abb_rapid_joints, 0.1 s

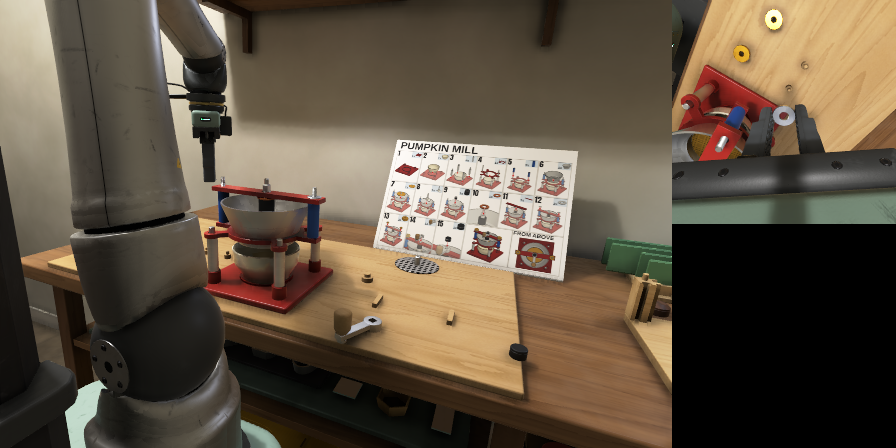R joints -87 11 -59 99 9 75 -103, 399 247 1003, 1 0 -100, 78 62 1, 22. Torso joints 358. Base. Camera -199 -274 1117, 89 37 -26, 39 -92 5
MoveAbsJ [-86.8,10.6,-59.4,99.0,9.3,75.4,-102.8], vmax, fine, tool0;
g_MoveTo 22.4;
Set_torso [357.7];
Set_base [0.0,0.0,0.0];

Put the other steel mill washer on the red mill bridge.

MoveAbsJ [-90.6,1.7,-59.1,99.6,1.4,79.1,-99.6], vmax, fine, tool0;
g_MoveTo 12.1;
Set_base [0.0,0.1,0.0];
